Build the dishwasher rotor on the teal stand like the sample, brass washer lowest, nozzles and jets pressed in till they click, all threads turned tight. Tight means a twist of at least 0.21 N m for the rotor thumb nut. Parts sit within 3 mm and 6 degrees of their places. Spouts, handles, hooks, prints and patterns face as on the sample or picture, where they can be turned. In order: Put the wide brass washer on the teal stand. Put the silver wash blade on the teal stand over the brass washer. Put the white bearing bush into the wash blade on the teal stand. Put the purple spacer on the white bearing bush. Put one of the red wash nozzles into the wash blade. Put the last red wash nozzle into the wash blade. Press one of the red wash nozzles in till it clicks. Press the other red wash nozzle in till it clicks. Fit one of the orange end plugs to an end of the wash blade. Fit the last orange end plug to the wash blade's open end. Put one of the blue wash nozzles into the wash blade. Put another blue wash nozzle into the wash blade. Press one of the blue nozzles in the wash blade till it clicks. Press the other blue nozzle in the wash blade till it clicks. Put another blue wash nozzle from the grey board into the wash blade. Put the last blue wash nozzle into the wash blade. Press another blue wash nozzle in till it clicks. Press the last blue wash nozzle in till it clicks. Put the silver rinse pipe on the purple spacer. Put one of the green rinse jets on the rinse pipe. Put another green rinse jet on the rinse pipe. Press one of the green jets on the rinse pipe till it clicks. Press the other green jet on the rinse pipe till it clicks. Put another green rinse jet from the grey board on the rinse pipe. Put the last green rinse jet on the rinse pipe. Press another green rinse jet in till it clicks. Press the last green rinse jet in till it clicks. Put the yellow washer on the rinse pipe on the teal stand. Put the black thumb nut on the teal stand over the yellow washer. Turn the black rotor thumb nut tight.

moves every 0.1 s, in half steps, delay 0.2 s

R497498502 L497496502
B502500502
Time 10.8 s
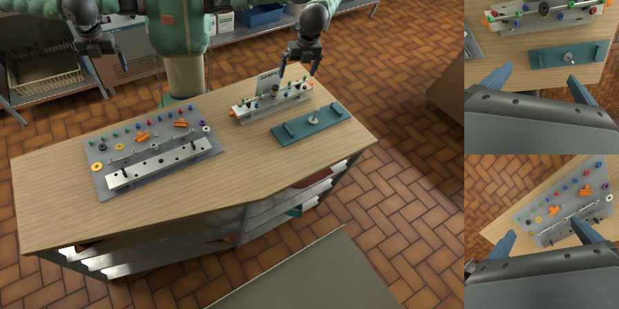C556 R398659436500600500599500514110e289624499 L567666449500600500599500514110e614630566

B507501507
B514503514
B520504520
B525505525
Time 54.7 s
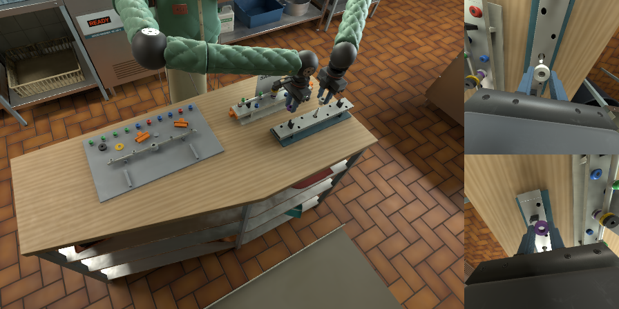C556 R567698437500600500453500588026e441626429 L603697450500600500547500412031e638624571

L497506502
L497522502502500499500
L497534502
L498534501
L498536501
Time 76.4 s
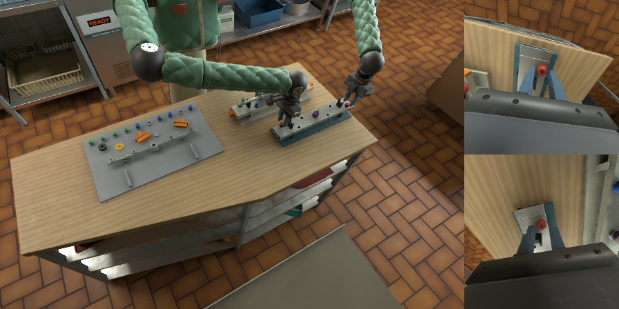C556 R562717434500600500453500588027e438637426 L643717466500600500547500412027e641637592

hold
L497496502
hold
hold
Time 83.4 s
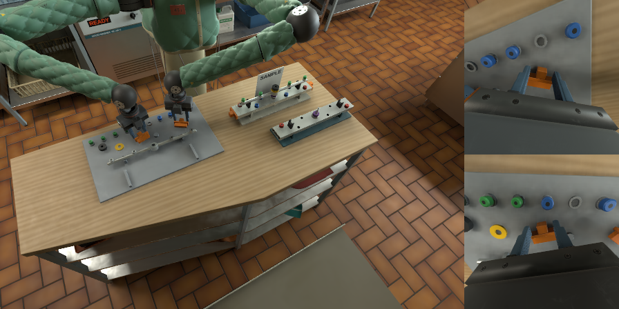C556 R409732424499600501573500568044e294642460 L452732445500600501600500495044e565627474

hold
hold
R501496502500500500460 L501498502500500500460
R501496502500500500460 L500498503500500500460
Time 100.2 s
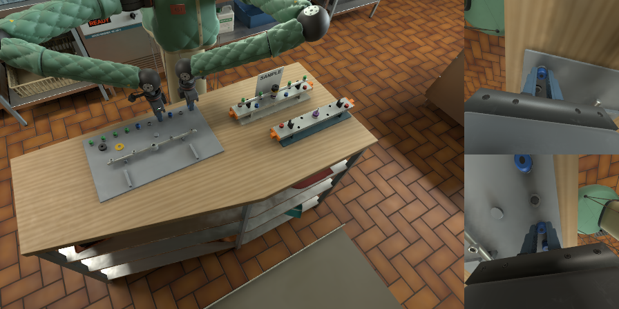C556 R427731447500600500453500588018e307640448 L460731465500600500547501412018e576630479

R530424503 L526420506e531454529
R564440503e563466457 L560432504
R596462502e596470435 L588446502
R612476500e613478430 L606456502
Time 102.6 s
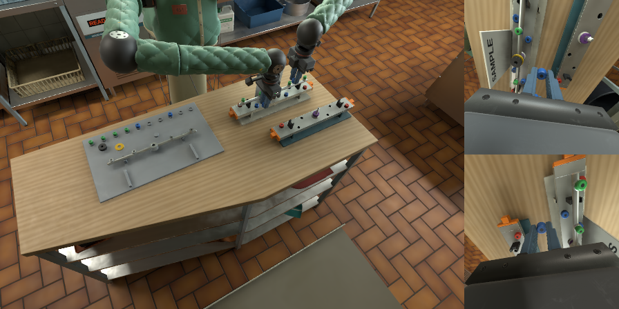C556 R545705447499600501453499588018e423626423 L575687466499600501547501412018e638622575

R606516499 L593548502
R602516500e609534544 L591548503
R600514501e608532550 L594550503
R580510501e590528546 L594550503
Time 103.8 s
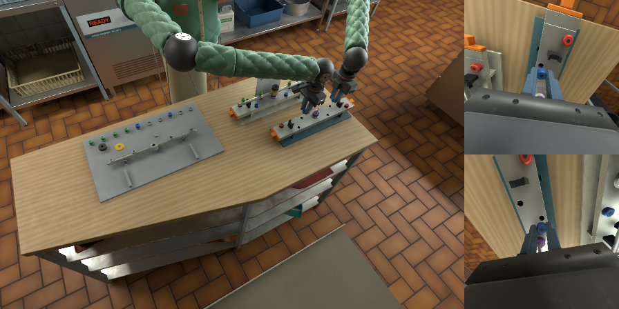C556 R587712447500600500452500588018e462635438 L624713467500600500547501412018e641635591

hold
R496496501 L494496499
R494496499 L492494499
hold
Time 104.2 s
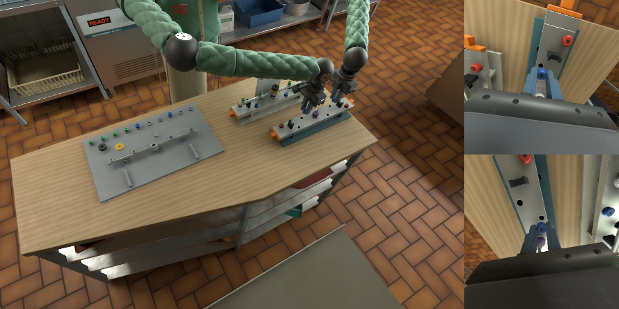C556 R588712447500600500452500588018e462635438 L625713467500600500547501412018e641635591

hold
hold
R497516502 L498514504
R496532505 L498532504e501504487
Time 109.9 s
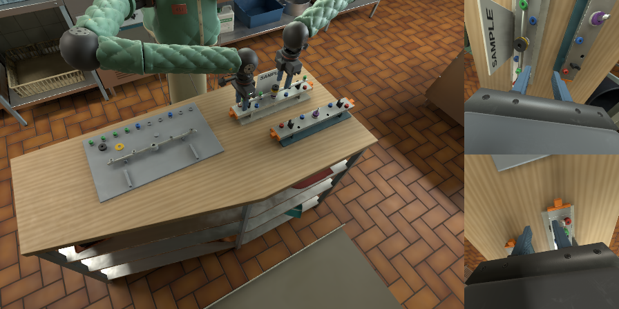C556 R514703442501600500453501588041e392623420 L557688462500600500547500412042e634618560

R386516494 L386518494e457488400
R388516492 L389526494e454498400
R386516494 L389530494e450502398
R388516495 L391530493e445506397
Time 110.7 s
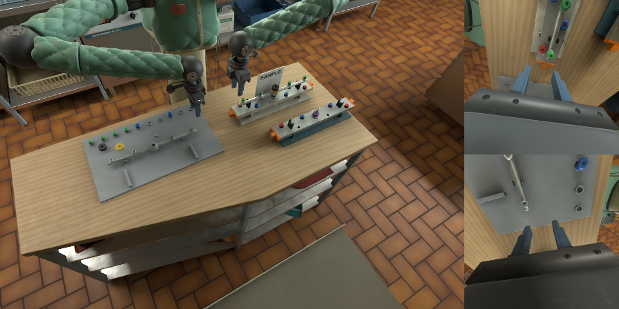C556 R467710439501600500453500588041e344628428 L510698458500600500547500412042e615613521

R389518494 L394532493e420518407
R392516495 L395532495e419520413
R393516496 L398532495
R390516496 L395532495
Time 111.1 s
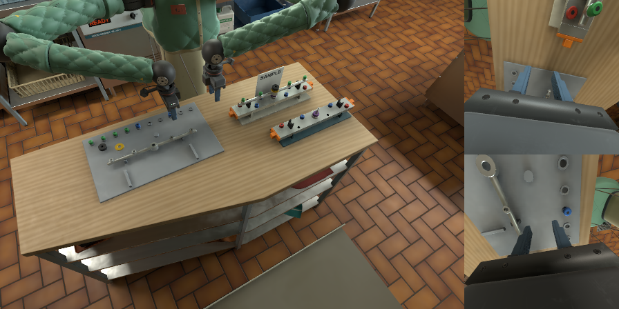C556 R442715438501600500453500588041e319632440 L486705456500600500547500412042e599614500

R392516495e412522576 L396532494
R398514495 L395532495
R416510497 L396530494e400530434
R439508498 L399530494e400528441
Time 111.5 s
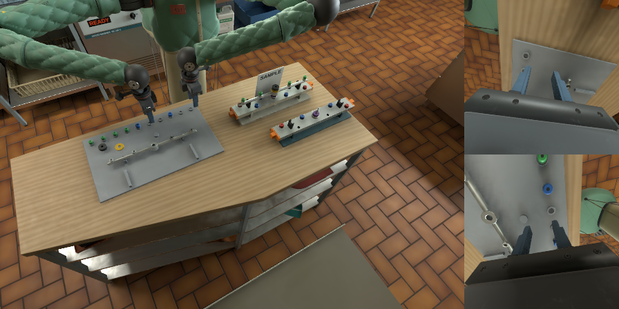C556 R419719436501600500453500588041e297637457 L463713455500600500547500412042e580619484

R467504499 L418524496e418524456
L440520496
L472506498
hold
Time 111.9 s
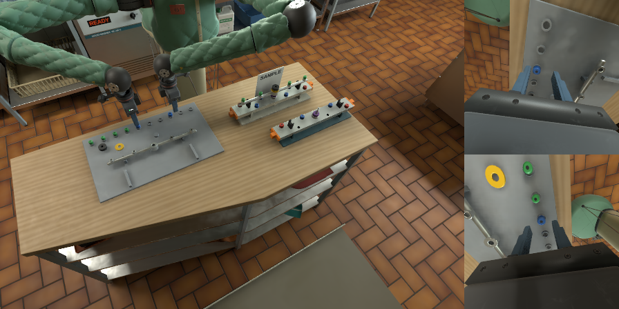C556 R404721435501600500453500588041e286640469 L442720454500600500547500412042e560623472

hold
hold
L500498503
hold
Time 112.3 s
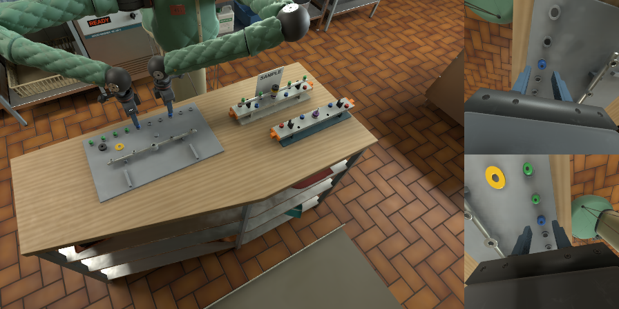C556 R405721435500600500453500588041e286640469 L438721453500600500547500412042e556624470

R504498502 L502500503
L505500504
L505498504
R502496503
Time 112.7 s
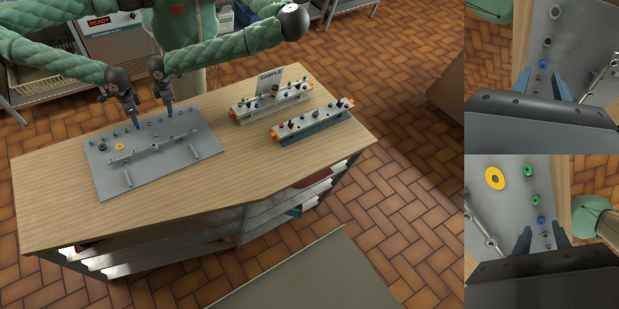C556 R405721435500600500453500588041e286640469 L438721453500600500547500412042e556625470

hold
hold
R502516503498500501500 L501516502
R504536502 L500536500
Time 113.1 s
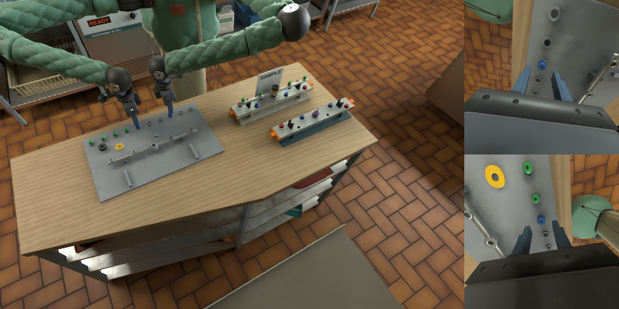C556 R405721435500600500453500588041e286640469 L439721453500600500547500412042e557625470

R503542500 L500542500
R503534500 L500536500
R502520503 L501522502
R501508504 L501510504
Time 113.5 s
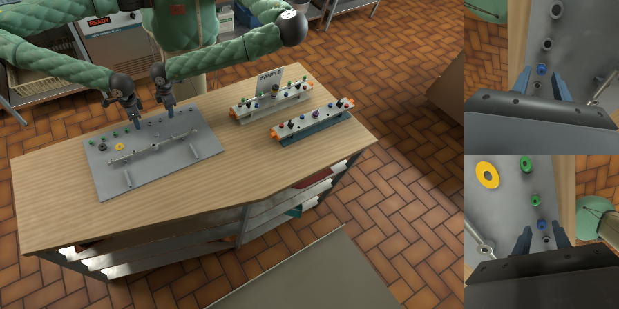C556 R405729435500600500453500588041e288642467 L439729453500600500547500412042e556629469

R501502504 L501502504
hold
hold
R501496502500500500460 L501498502500500500460
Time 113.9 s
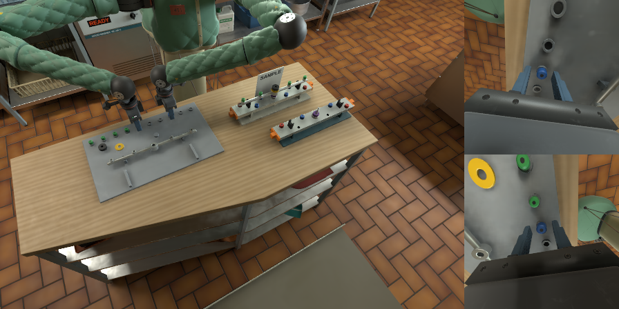C556 R405731435500600500453500588041e288643467 L438731453500600500547500412042e555631469

L501498502500500500460
L502496503500500500460
L501496504500500500473
hold
L501498502
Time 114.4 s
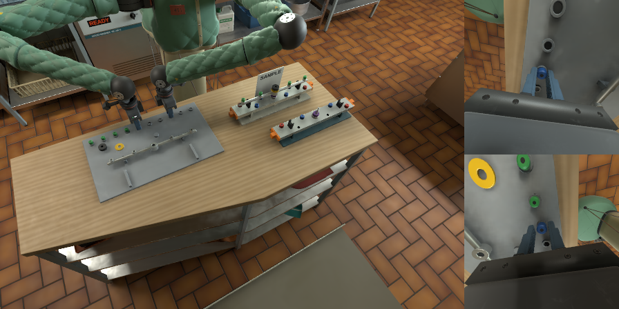C556 R405731435500600500453500588019e288643466 L439731453500600500547500412019e556631469

hold
hold
hold
hold
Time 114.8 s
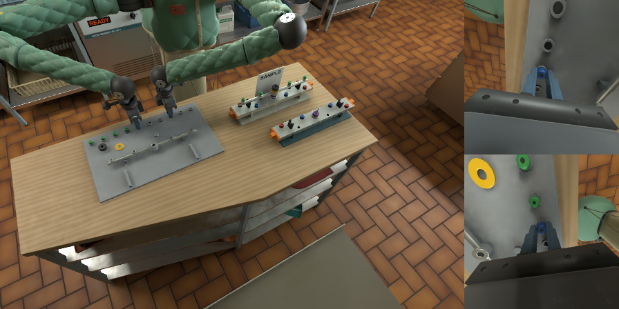C556 R405731435500600500453500588018e288643467 L439731453500600500547500412018e556631469

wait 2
L501496504
hold
L501496502
hold
R501492502 L501492502e493498498
R501470502 L500470503
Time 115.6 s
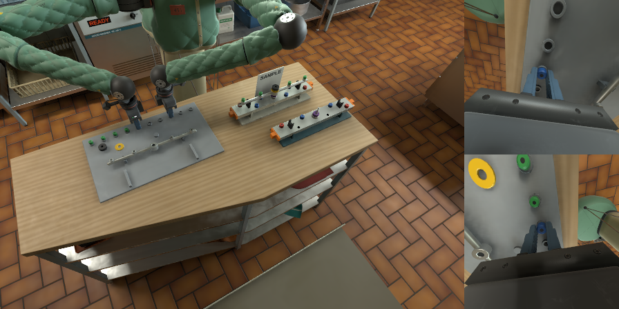C556 R405731435500600500453500588018e288643467 L439731453500600500547500412018e556631469

R504446502e500480500 L502444503
R515430504 L515426504
R537424503 L531420502
R570448504 L564436503
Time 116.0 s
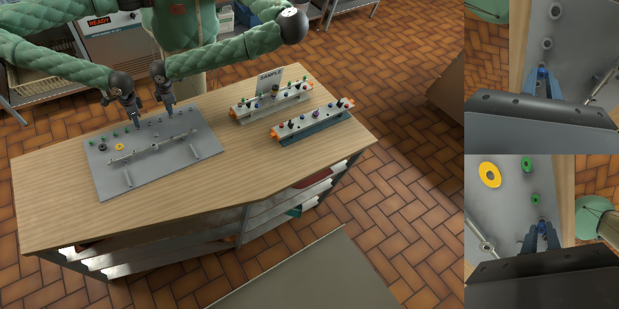C556 R406724435500600500453500588018e287641467 L439723453500600500547500412018e556627469

R599474500e586474415 L591454503e579476547
R613490499e608474407 L608466503
R617490501e611478412 L611466503
R612490505e607484422 L607466504
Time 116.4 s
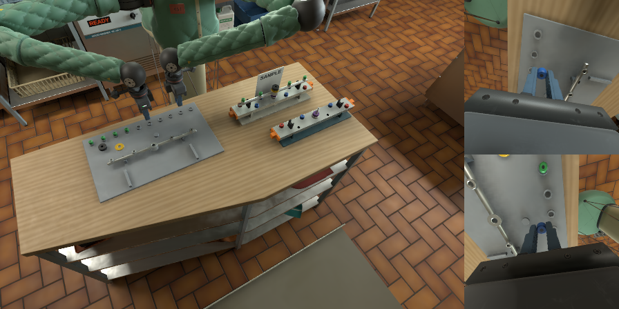C556 R422715435500600500453500588018e298636456 L454712453500600500548500412018e569619477

R610490504 L607466504
R610490504 L605468505
R616490502e620492437 L611466503e581494574
R614492501e620492444 L608468503e575494576
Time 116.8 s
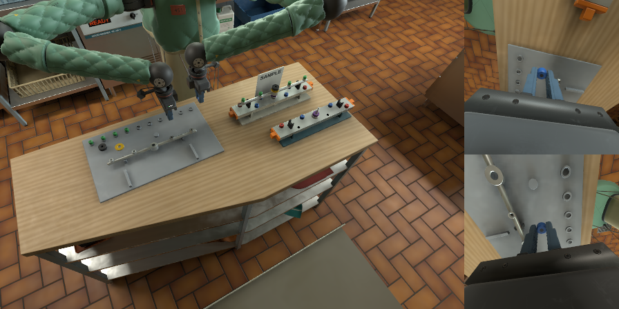C556 R446714435500600500453500588018e320631440 L477705453500600500547500412018e589615491

R613490502e619496453 L608466503e568498577
R608492503e617500460 L607468504e564502577
R610490502e618498466 L608464503
R611490503 L607466504
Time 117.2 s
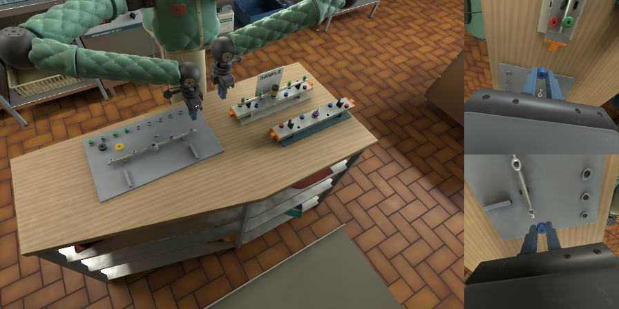C556 R470712435499600500453500588018e345628428 L500698453500600500547500412018e606613509

R613490502 L608466503
R610492502e617508481 L606466502e545506576
R613492502e618506486 L607468501e540504575
R613490502e620506492 L607468501e539510573
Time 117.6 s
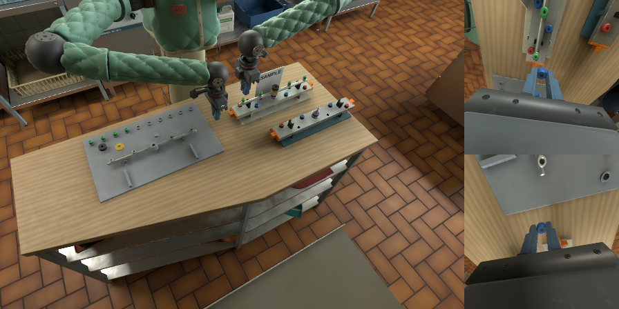C556 R494711434499600500453500588018e369627421 L523692453499600500547500412018e620614528

R610490502e616510497 L607472504e533514570
R607490501e610512502 L604488503e529522560
R609492500e614516506 L606506502e526528556
R606490499e611516510 L603520502e521528549
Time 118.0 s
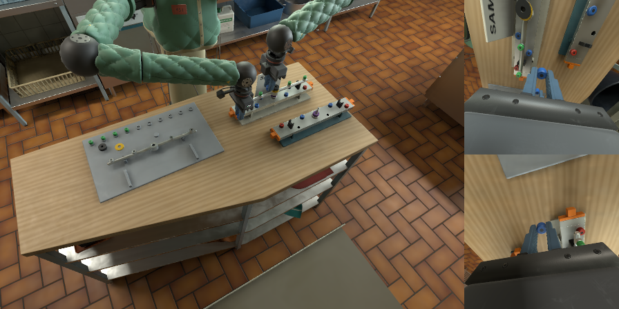C556 R519710434499600500453500588018e393627419 L547686453499600500547500412018e629615546

R606492499e611516516 L602522500
R607490501e614518521 L604524501
R607490501e612524525 L604524503
R610490502e617522531 L607524501
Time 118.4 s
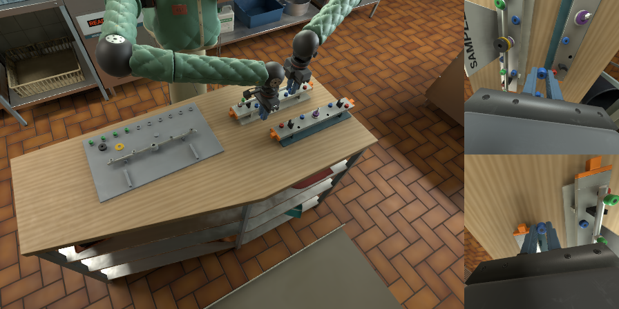C556 R543708434499600500453500588018e417628422 L570691453499600500547501412018e634620560

R607492501e616522537 L604524501
R606498499e615528542 L603528502
R600508501e610534546 L601534503
R577518501e594538540 L597542501
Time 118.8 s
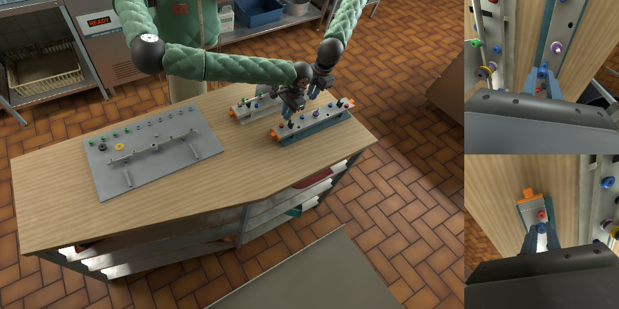C556 R567707434499600500453500588018e439630428 L594697453499600500547501412018e638625570

R550526501e570540531 L590548501
R520518497e539528519 L566546502
L544536503
R496494501 L521516502
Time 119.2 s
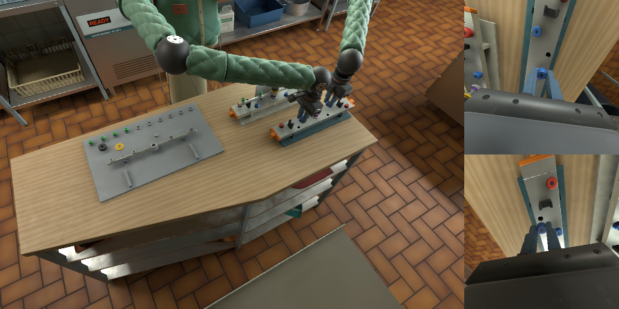C556 R582712434499600500453500588018e456635435 L614707453499600500547501412018e639630575

hold
hold
hold
hold
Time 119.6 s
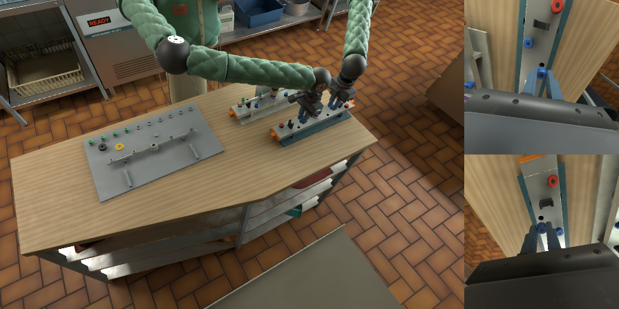C556 R582712434500600500453500588018e456635435 L619711453500600500547500412018e640632577

hold
R496496501 L496496501
R493496500 L493496500
hold
hold
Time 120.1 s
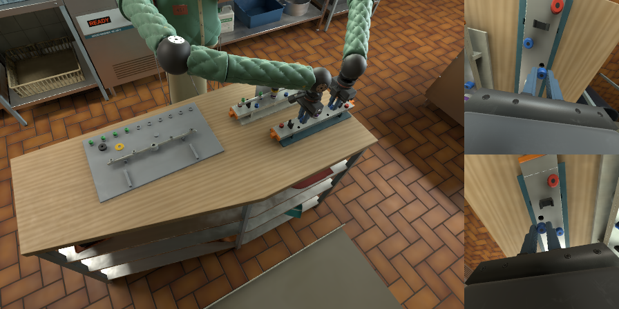C556 R582712434500600500453500588018e456635435 L619711453500600500547500412018e640632577

L497496500
hold
R497502500 L497500500
R496518498 L497518500
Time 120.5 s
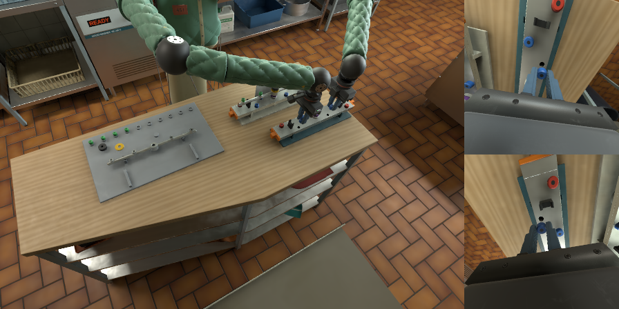C556 R582712434500600500453500588018e456635435 L618711453500600500547500412018e640632576

R496532498503500500500 L497534500
R497532500 L497536500499500498500
R497524500 L497528500
R497516502 L497520502
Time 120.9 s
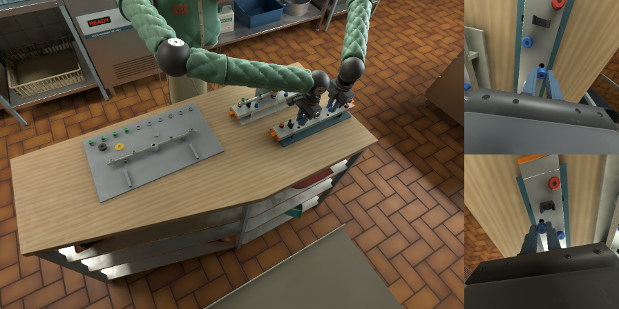C556 R582716433499600500453499588018e456638435 L618715453500600500547500412018e640634575

R495512504 L497512502
L497506502
R497508502500500500500
hold
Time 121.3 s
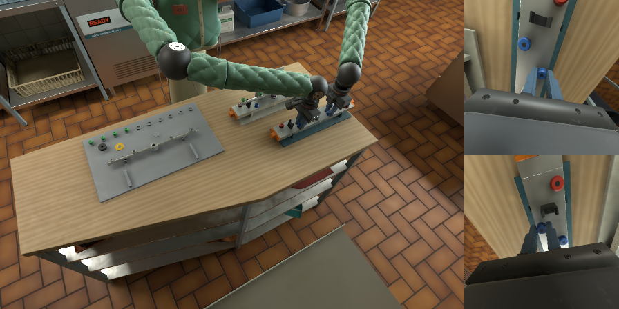C556 R582720433500600500453499588018e456641435 L618720453500600499547499412018e640636575

hold
R497500502 L498500501
R497498502500500500510 L497496500499500498510e498494487
R496496501500500500509 L497496500499500498509e498494487
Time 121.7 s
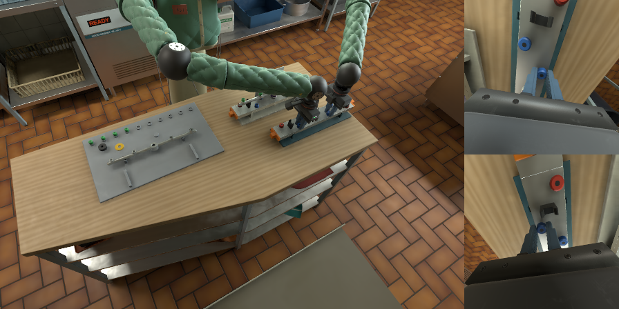C556 R582721433500600501453499588018e457642435 L618720453500600499547499412018e640636574

Le499504488
L497494502
R498492504 L497490502
R498480504 L498478504
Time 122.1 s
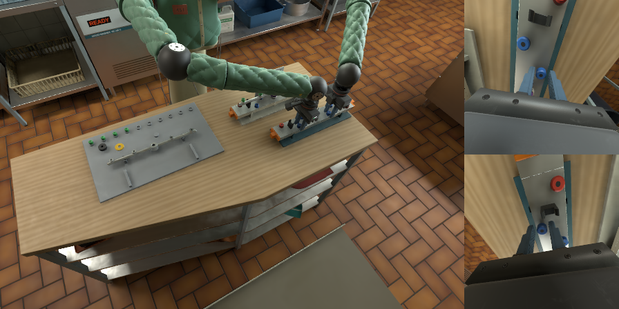C556 R582721433500600501453499588027e456641434 L618721452501600499547499412027e640635574

R498468501 L498470504
R497474500 L497476502
Re520502510
Le498502484
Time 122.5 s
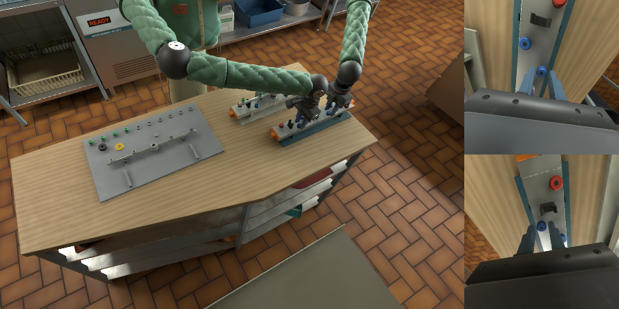C556 R582718433500600500453499588027e456640434 L618718453501600499547499412027e640634575

R498498501
hold
R497498502500500500473 L497498502500500500473
hold
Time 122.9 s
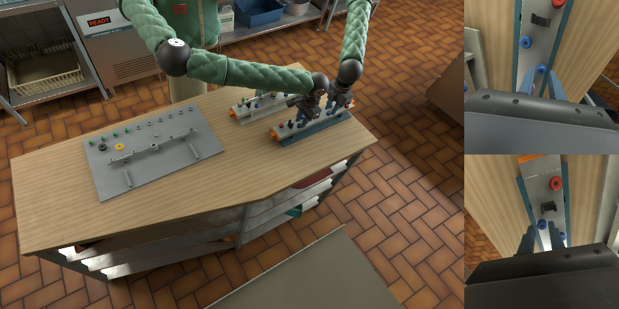C556 R582717433500600501453499588027e456637435 L618716452501600499547499412027e640634575

hold
hold
R497500502 L498498501
R497510502 L498508501
